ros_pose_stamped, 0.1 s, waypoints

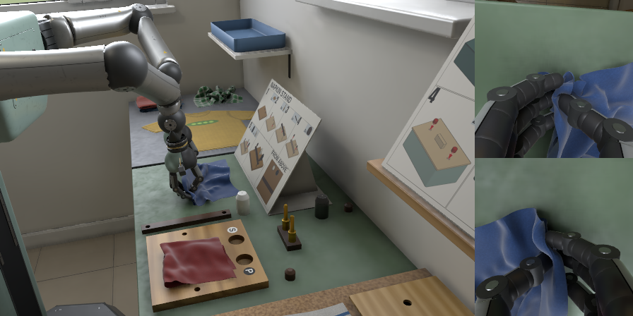R 488 60 26, 9 2 -100, -97 -21 -9, 0, tips 0 -8 143, 23 -1 144, 0 9 147, -23 -3 145. L 462 245 26, 9 1 -100, 98 18 9, 0, tips 0 13 144, 23 0 145, 0 -5 147, -23 3 145. Base. Camera 635 -1060 662, 0 90 -43, 100 -3 -6
right_pose: {position: {x: 0.4880, y: 0.0596, z: 0.0263}, orientation: {x: -0.779, y: 0.626, z: -0.027, w: 0.035}}
right_gripper: {position: 0.0000}
right_thumb: {thumb_x: 0.0000, thumb_y: -0.0084, thumb_z: 0.1430}
right_index: {index_x: 0.0230, index_y: -0.0006, index_z: 0.1445}
right_middle: {middle_x: 0.0000, middle_y: 0.0092, middle_z: 0.1469}
right_ring: {ring_x: -0.0230, ring_y: -0.0030, ring_z: 0.1447}
left_pose: {position: {x: 0.4624, y: 0.2448, z: 0.0262}, orientation: {x: 0.637, y: 0.769, z: 0.035, w: 0.031}}
left_gripper: {position: 0.0001}
left_thumb: {thumb_x: 0.0000, thumb_y: 0.0126, thumb_z: 0.1439}
left_index: {index_x: 0.0230, index_y: -0.0001, index_z: 0.1447}
left_middle: {middle_x: 0.0000, middle_y: -0.0052, middle_z: 0.1475}
left_ring: {ring_x: -0.0230, ring_y: 0.0031, ring_z: 0.1448}
base: {forward: 0.0000, left: 0.0000, turn_left: 0.000}

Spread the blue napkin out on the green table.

right_pose: {position: {x: 0.4857, y: 0.0590, z: 0.0274}, orientation: {x: -0.779, y: 0.626, z: -0.027, w: 0.035}}
right_gripper: {position: 0.0213}
right_thumb: {thumb_x: 0.0000, thumb_y: -0.0244, thumb_z: 0.1450}
right_index: {index_x: 0.0230, index_y: 0.0225, index_z: 0.1475}
right_middle: {middle_x: 0.0000, middle_y: 0.0222, middle_z: 0.1469}
right_ring: {ring_x: -0.0230, ring_y: 0.0210, ring_z: 0.1477}
left_pose: {position: {x: 0.4600, y: 0.2442, z: 0.0272}, orientation: {x: 0.637, y: 0.769, z: 0.035, w: 0.031}}
left_gripper: {position: 0.0212}
left_thumb: {thumb_x: 0.0000, thumb_y: 0.0246, thumb_z: 0.1439}
left_index: {index_x: 0.0230, index_y: -0.0221, index_z: 0.1467}
left_middle: {middle_x: 0.0000, middle_y: -0.0222, middle_z: 0.1464}
left_ring: {ring_x: -0.0230, ring_y: -0.0209, ring_z: 0.1468}
base: {forward: -0.0005, left: 0.0005, turn_left: 0.000}
